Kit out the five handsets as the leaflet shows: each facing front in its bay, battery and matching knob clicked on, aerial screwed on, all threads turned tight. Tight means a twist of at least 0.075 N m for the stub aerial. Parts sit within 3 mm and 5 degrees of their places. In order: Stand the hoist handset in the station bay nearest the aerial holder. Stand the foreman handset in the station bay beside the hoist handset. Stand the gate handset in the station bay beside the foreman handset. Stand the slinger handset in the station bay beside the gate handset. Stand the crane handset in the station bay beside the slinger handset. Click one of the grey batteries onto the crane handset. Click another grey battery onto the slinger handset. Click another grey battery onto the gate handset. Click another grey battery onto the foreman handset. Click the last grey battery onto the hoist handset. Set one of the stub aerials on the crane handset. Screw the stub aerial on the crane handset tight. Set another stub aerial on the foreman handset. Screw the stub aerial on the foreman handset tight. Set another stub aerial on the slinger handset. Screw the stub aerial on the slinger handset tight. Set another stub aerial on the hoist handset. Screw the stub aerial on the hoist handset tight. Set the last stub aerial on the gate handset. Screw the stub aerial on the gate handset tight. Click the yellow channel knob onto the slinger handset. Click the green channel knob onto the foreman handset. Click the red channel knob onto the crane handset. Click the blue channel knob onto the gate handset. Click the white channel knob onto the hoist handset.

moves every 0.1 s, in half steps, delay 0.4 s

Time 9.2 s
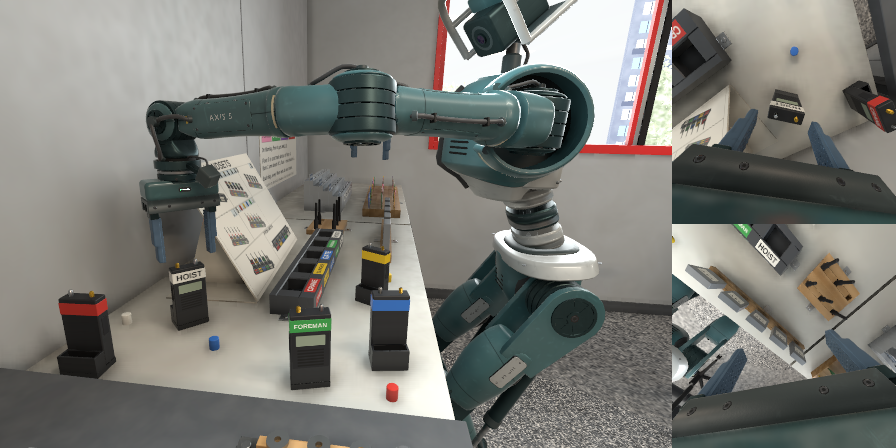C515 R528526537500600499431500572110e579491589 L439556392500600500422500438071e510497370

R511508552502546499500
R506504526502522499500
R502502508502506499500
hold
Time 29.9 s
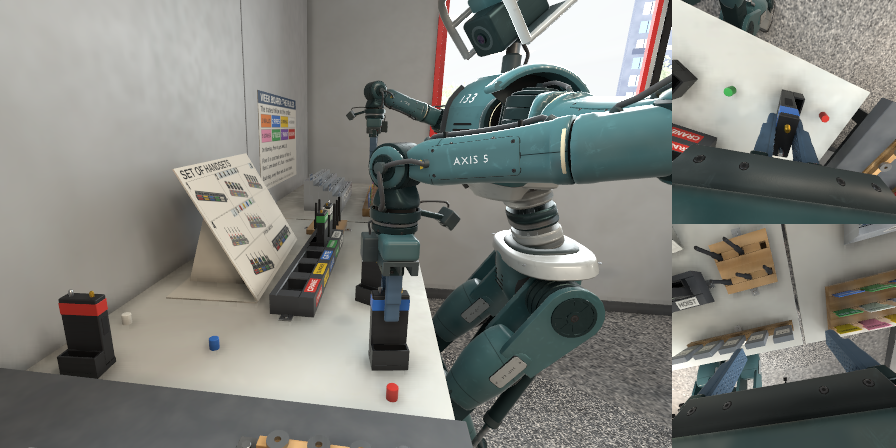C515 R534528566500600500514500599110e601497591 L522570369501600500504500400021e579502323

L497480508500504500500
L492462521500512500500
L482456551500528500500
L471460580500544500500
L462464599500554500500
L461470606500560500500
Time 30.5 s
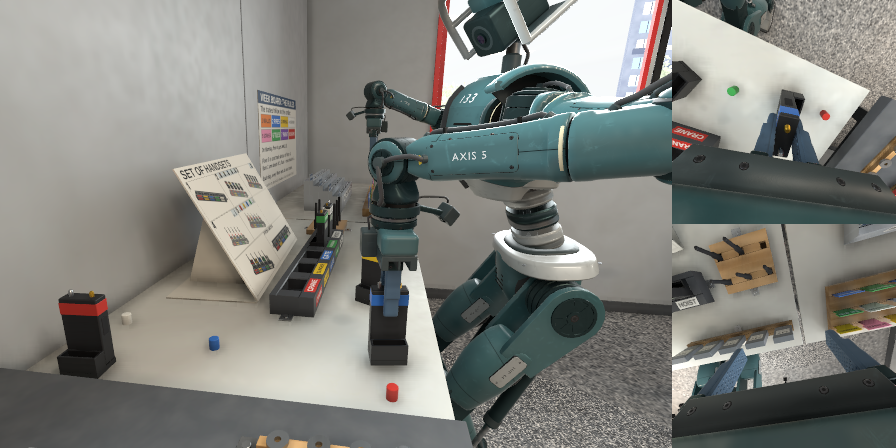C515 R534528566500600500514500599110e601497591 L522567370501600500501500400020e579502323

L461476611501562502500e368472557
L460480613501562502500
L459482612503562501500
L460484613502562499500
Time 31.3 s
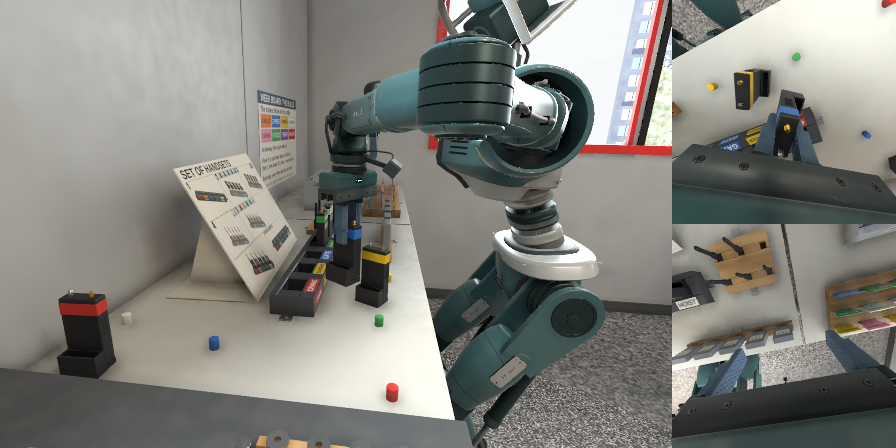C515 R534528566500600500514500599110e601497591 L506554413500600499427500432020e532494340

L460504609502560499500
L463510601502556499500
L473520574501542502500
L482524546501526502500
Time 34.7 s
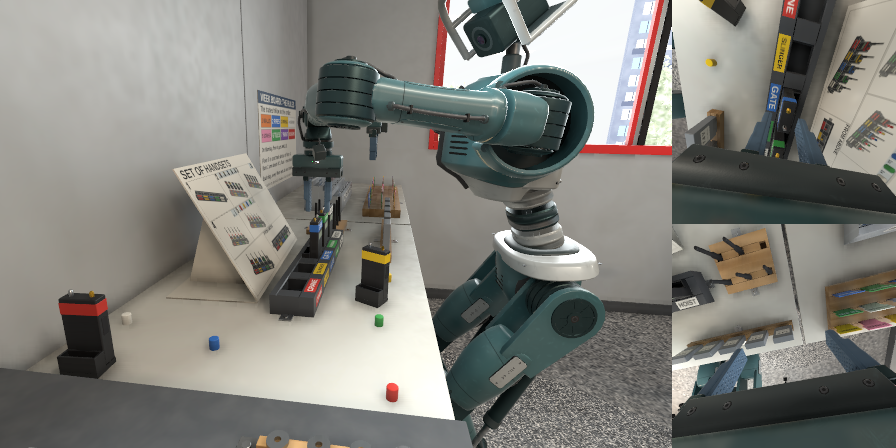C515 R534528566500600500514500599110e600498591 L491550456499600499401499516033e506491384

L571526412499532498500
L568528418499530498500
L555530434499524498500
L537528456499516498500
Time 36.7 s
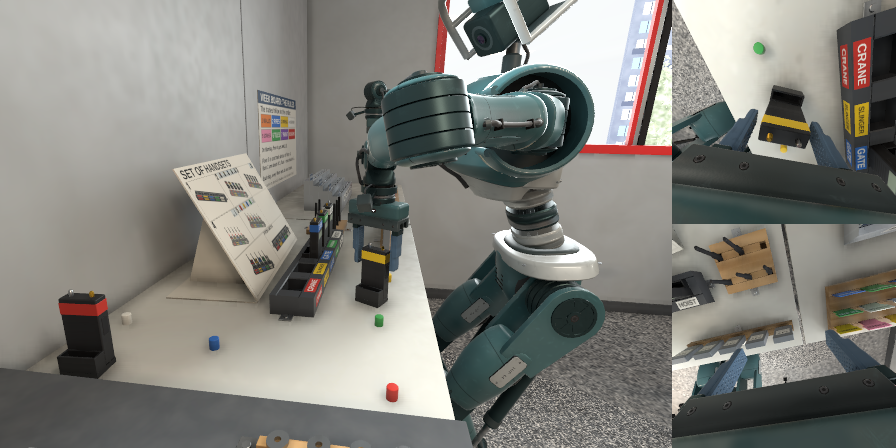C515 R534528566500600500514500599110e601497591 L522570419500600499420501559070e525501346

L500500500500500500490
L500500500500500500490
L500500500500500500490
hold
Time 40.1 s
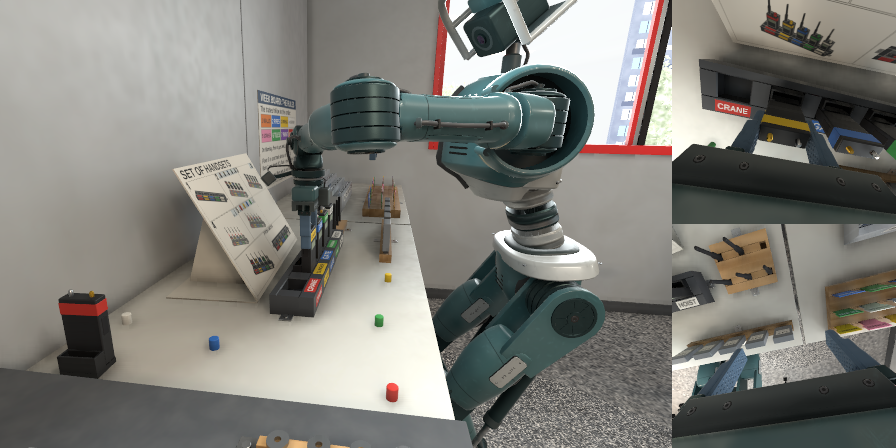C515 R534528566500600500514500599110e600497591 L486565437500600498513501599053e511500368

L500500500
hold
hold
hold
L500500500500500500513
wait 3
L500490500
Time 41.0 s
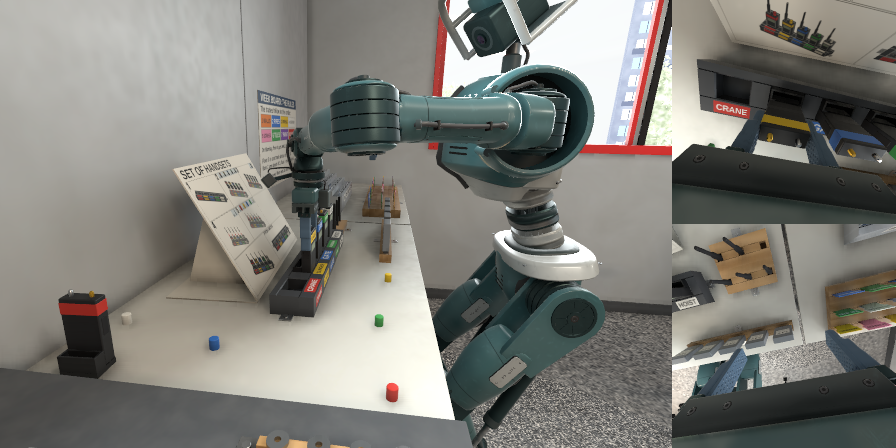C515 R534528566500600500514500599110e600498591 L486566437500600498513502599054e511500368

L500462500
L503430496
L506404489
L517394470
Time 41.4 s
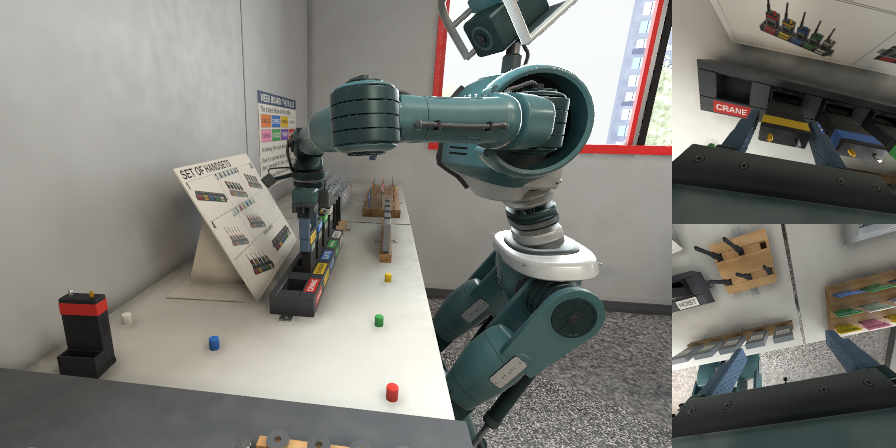C515 R534528566500600500514500599110e600497591 L487566437500600498513502599066e511500368

L536406444e536456446
L550426422500500500500e552468427
L556444412e564482419
L551464421
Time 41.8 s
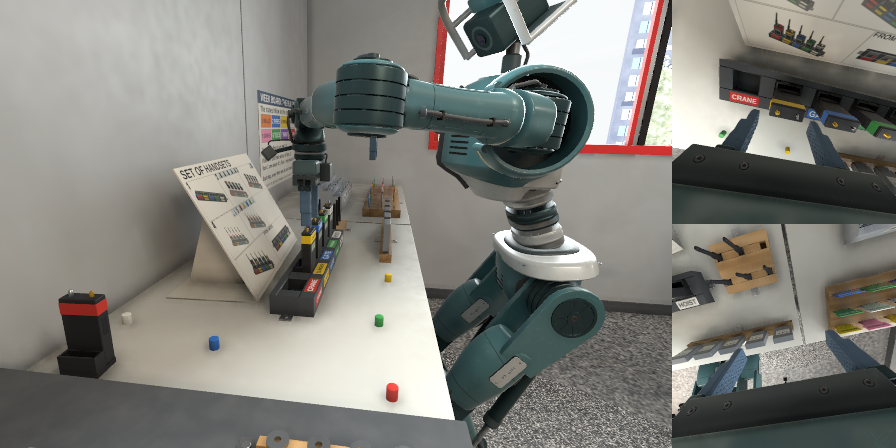C515 R534528566500600500514500599110e600497591 L488549435500600499513501599066e512494366

L537486443
L522502466
L508504485
L503502496
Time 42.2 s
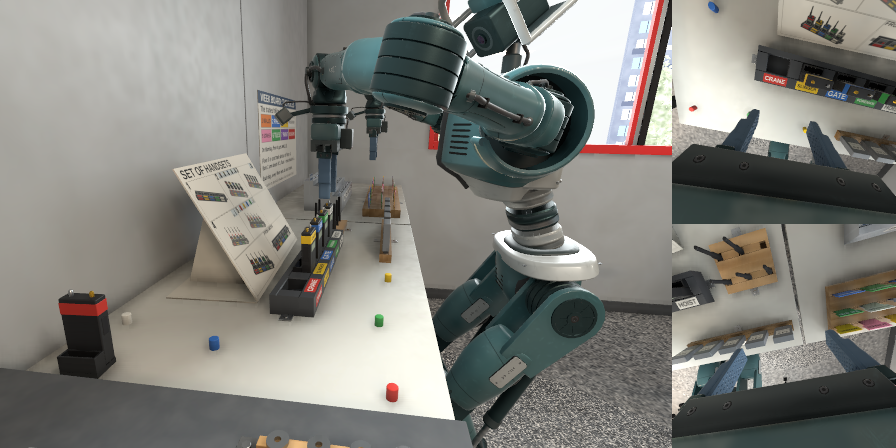C515 R534528566500600500514500599110e600498591 L499533418500600500513501599066e523487351

hold
hold
B500501500
B501506500
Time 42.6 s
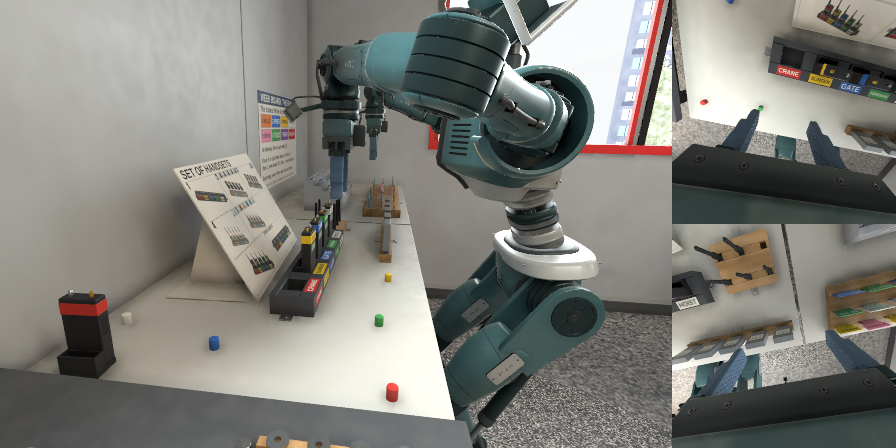C515 R534528566500600500514500599110e600498591 L503533412500600499513501599066e530488343

B503513500
B505520500
B506526500
B507530500
B508532500
B508531499
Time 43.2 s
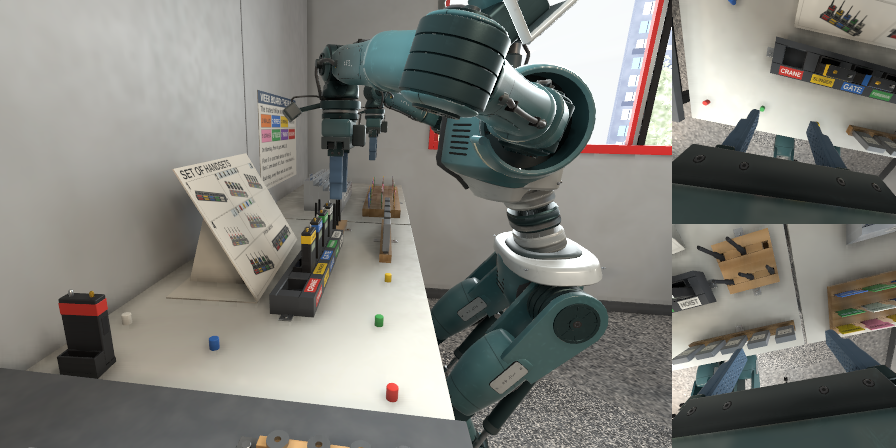C515 R533529564500600499514501599110e600498589 L502533410500600499513501599066e529488341

B507529499
B506526500
B505521500
B503514500
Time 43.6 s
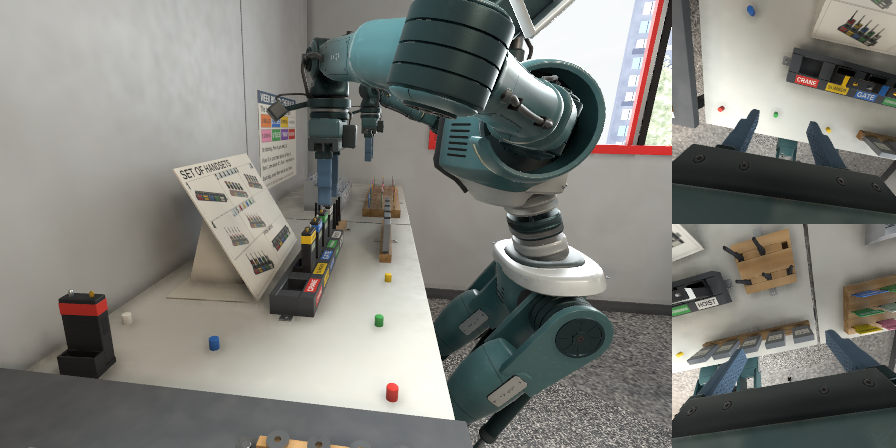C515 R528528552500600500514500599110e595498577 L497533397500600499513501599066e524488329

B501507500
hold
hold
B501501500
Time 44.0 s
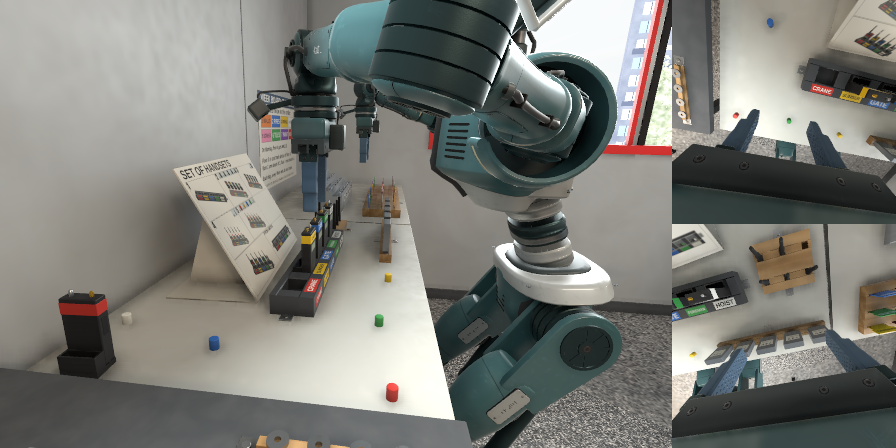C515 R524528540500600500514500599110e590498566 L493533386501600499514501599066e519488318

B501503500
B501504500
B501505500
B501506500
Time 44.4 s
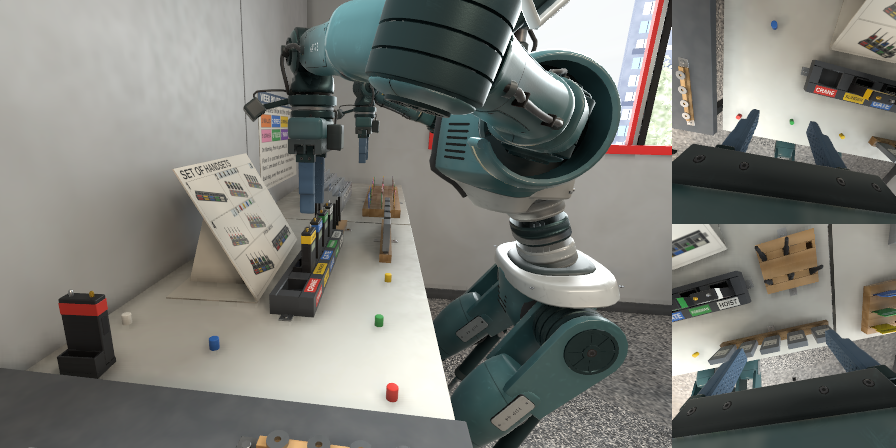C515 R523528539500600500514500599110e590498564 L492533385500600499514501599066e519488316

B502507500
B502507500
B502507500
B502508500
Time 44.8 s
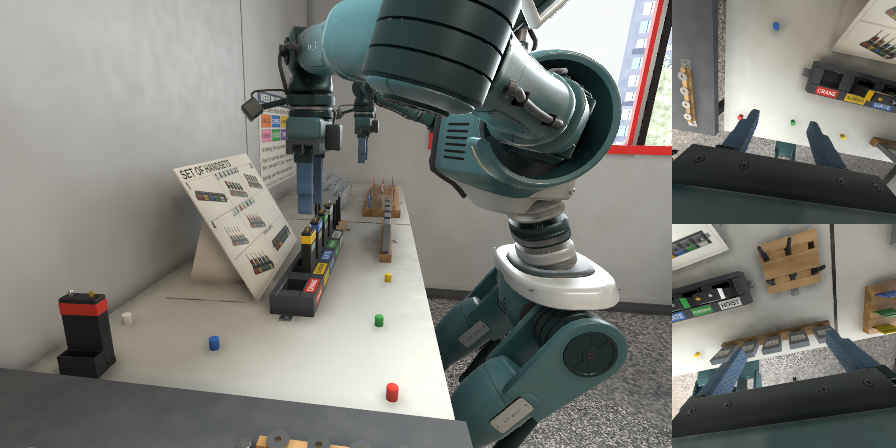C515 R523528537500600500514500599110e589498562 L492533383500600499514501599066e518488315

B502509500
B502509500
B502509500
B502510500
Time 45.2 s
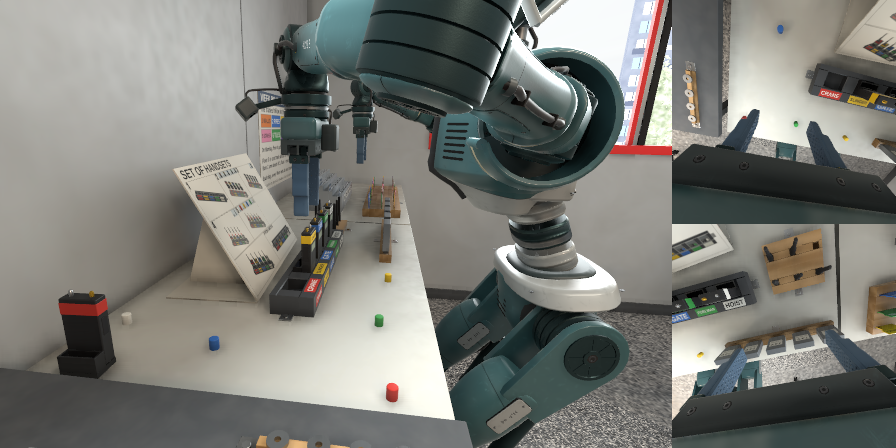C515 R521528535500600500514500599110e588498560 L490533380500600499514501599066e517488312

B502510500
B502510500
B503510500
B503510500
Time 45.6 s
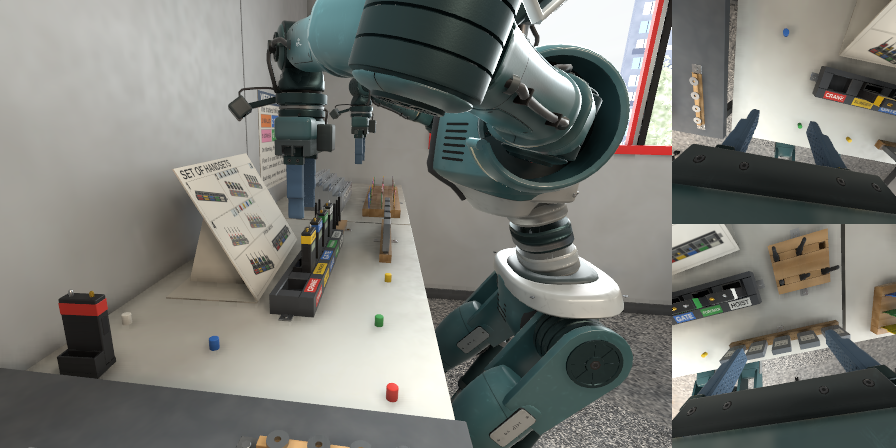C515 R520528531500600500514500599110e587498556 L489533377500600499514501599066e515488308

B502510500
B502510500
B502510500
B502510499
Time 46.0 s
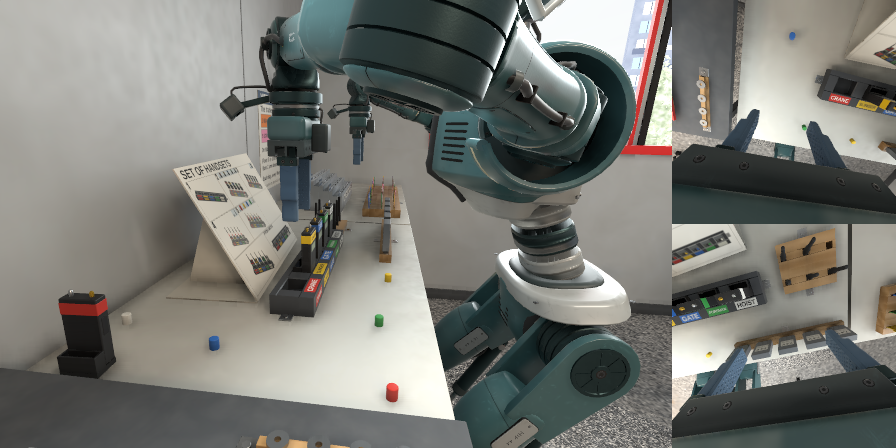C515 R518528526500600500514500599110e585498551 L487533372500600499514501599066e514488304

B502509499
B502509500
B502508501
B502508500
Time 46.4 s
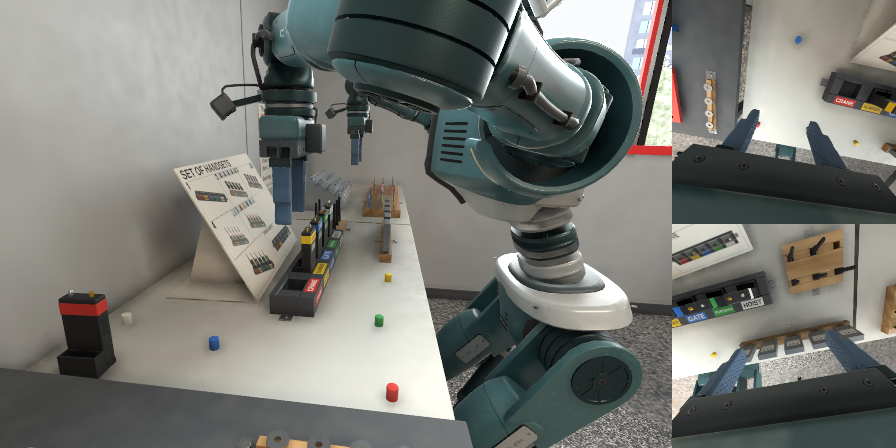C515 R517528522500600500514500599110e583498547 L486533368500600499514501599066e512488299

B502507500
B502506500
B501505500
B501505500
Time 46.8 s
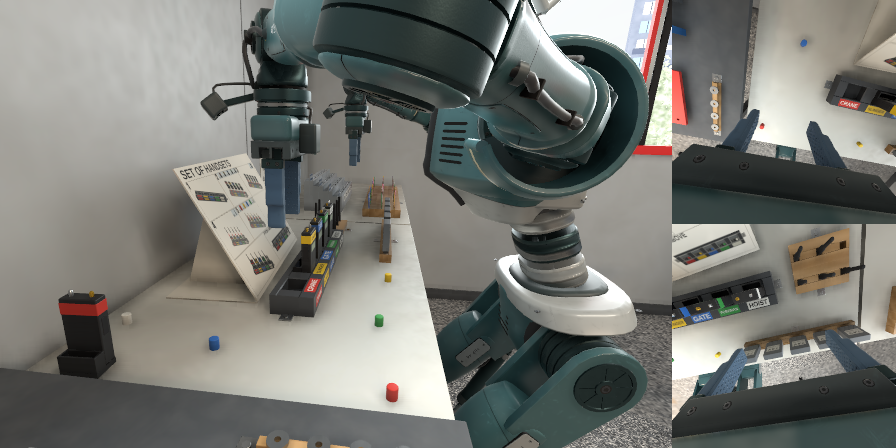C515 R515528518500600500514500599110e582498543 L484533364500600499514501599066e511488295

B501504500
B501503500
B501502500
B500502500
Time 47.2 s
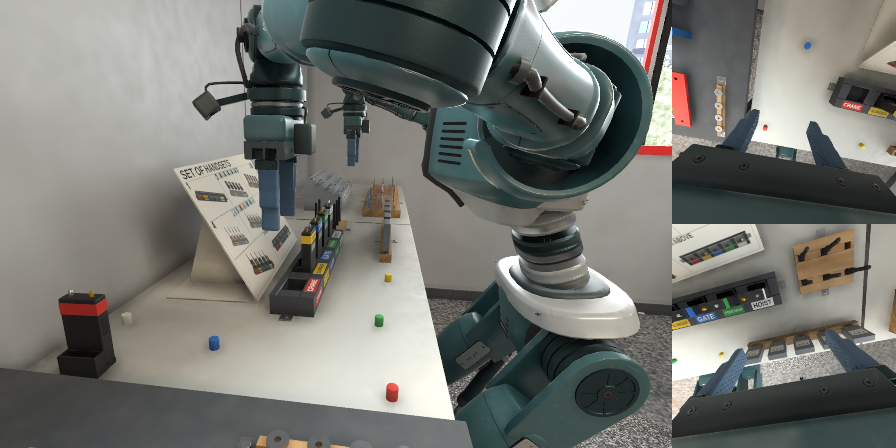C515 R514528516500600500514500599110e581498541 L483533362500600499514501599066e510488293

hold
hold
hold
hold
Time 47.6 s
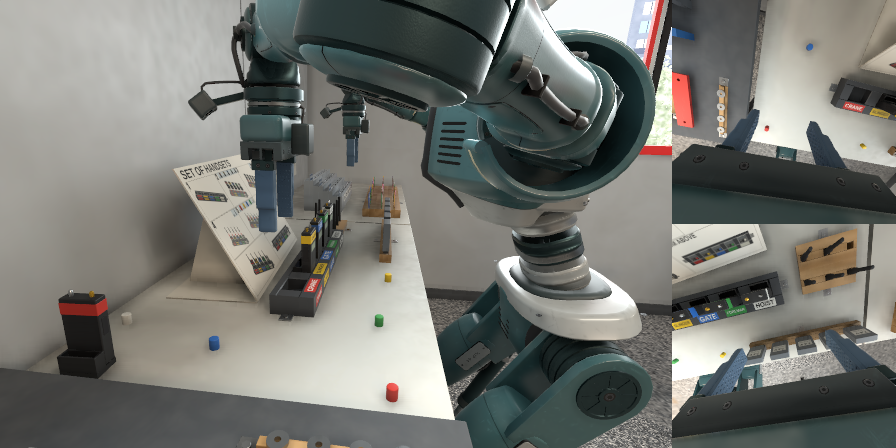C515 R514528514500600500514500599110e580498539 L482533360500600499514501599066e509488291

hold
hold
hold
hold
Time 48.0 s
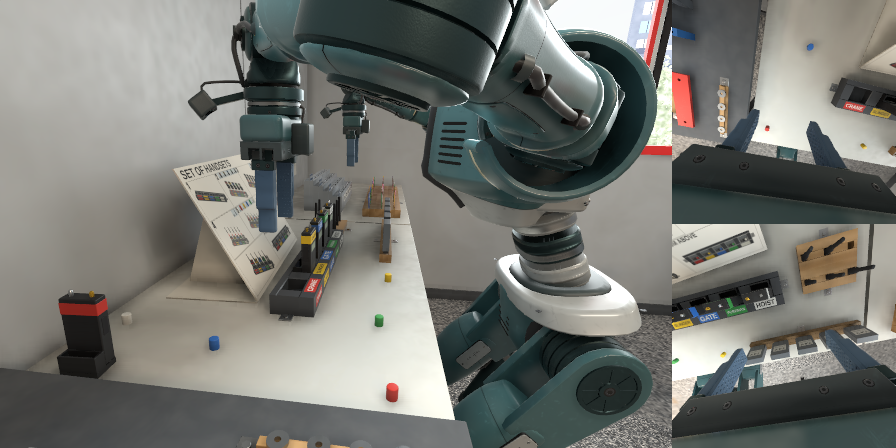C515 R514528514500600500514500599110e580498539 L482533360500600499514501599066e509488291

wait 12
L478504501500484500504
L452508500500466500500
L424516502500450500500
L405524505500436500500
L394532505500428500500e463504539
L390534505501424502500e463502544
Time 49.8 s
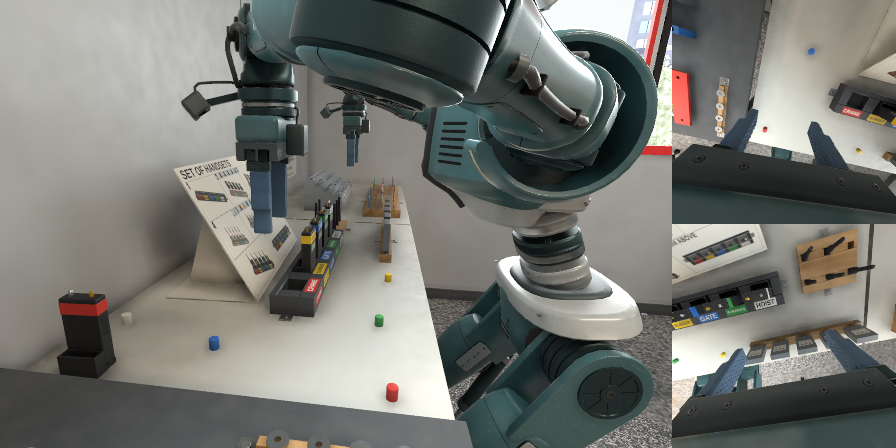C515 R514528514500600500514500599110e580498539 L479533360500600499505501600070e508488292

L389536503499424503500
L389538503498424501500
L389538503500424500500
L389538503499426503500
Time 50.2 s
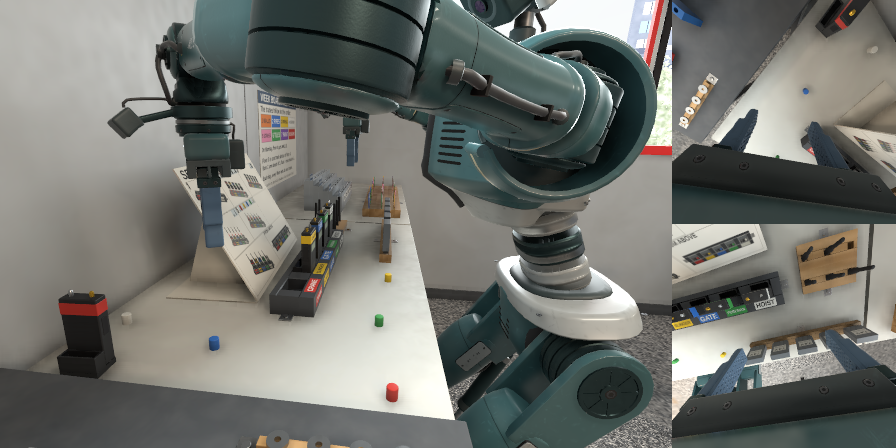C515 R514528514500600500514500599110e580498539 L458539361501600500457501590070e502490299

L396538504499430503500
L405538505499436503500
L427532503499448503500
L448526502499464503500
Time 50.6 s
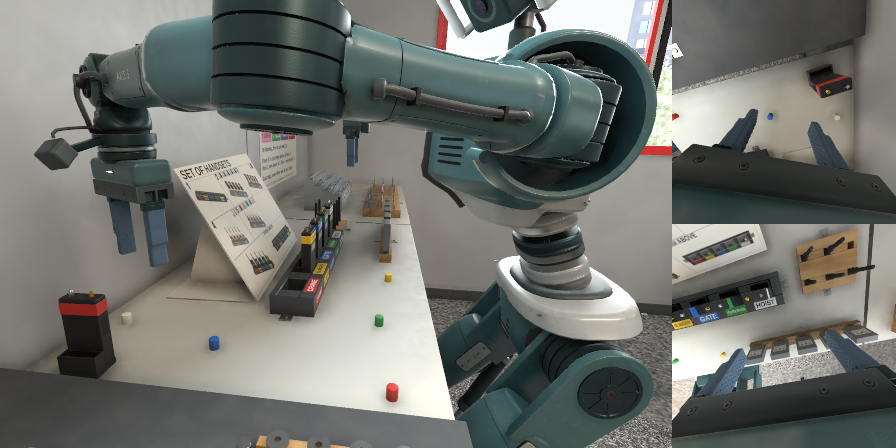C515 R514528514500600500514500599110e580498539 L434547361501600499415502552070e492493312

L471514500501482502500
L489504501501494502500
hold
hold
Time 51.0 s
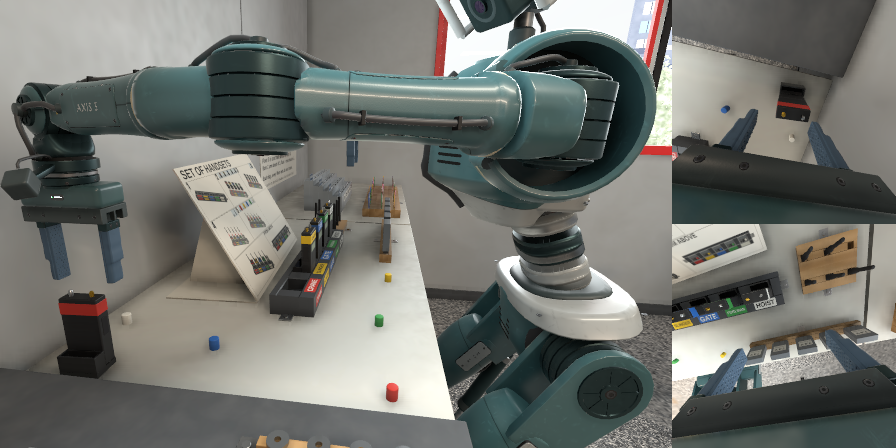C515 R514528514500600500514500599110e580498539 L416554361501600499401501511070e485498331

L501530502e499506498
L502560504498502501500
L503566501
L500554500
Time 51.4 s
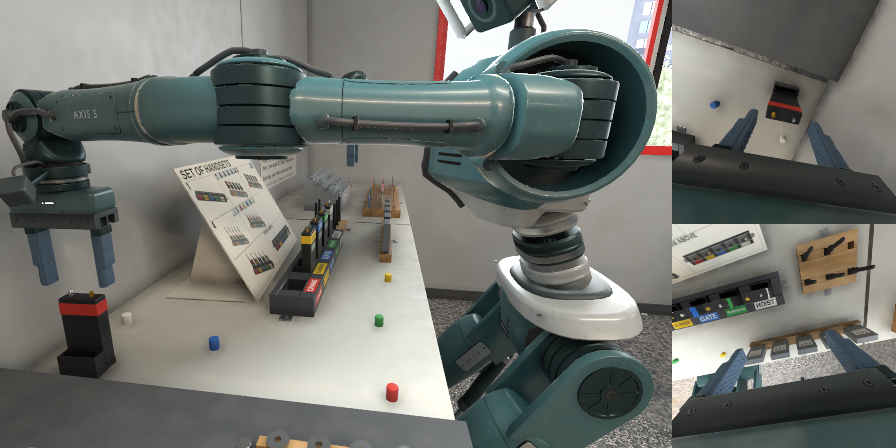C515 R514528514500600500514500599110e580498539 L413555361500600499400500506070e484499336

L500530500
L501510502
hold
L500500500500500500460
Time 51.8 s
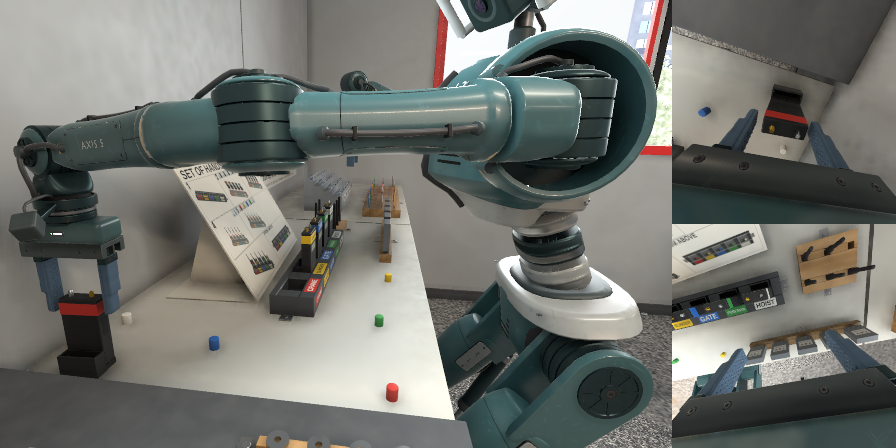C515 R514528514500600500514500599110e580497539 L413566362500600498400500506070e484503337

L500500500500500500460
L500500500500500500460
L500500500500500500460
L500500500500500500490
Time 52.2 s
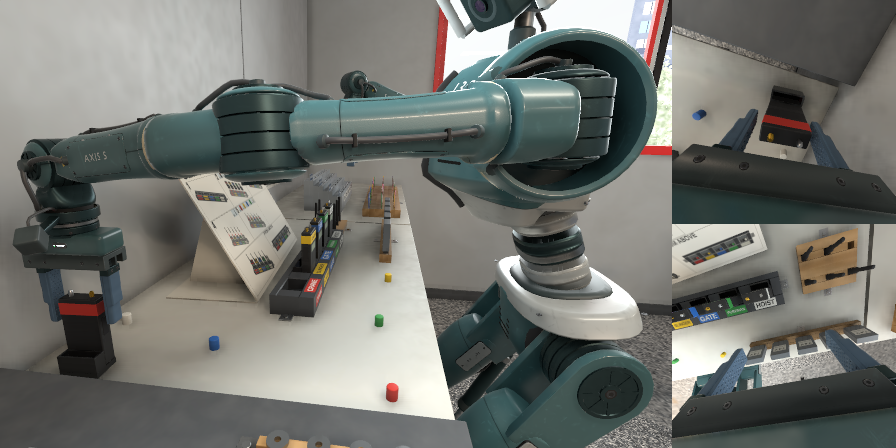C515 R514528514500600500514500599110e580497539 L413569362499600498400500507070e484505337

L500500500500500500490
L500500500500500500490
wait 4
L506472504500504500500
L514442511500510500500
L541428532500528500500
L571432553502548499500e514456445
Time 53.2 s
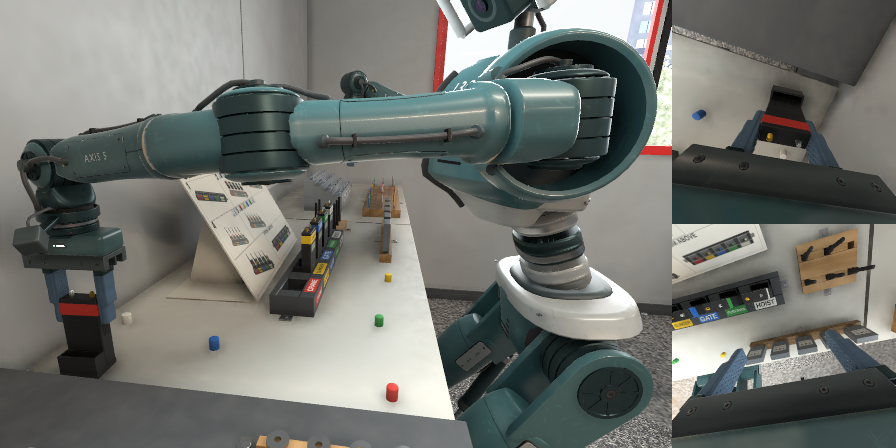C515 R514528514500600500514500599110e580497539 L413569362499600498400500507053e484505338

L589446567502560499500e514460454
L597462572499566498500
L602474576499568498500
L604482577499570498500
